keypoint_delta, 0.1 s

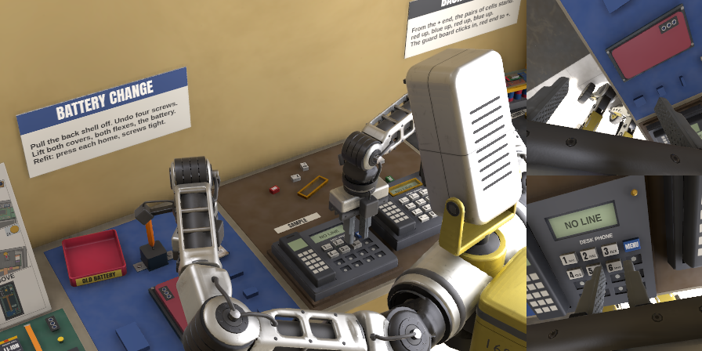R 172 1174 1355, 0 100 0, 87 0 50, 25. L -127 1049 1116, 0 100 0, 23 0 97, 110. Base. Camera 1235, -1 60 80, 100 1 0

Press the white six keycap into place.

R500500500522500511479500487 L500500500 B500500500
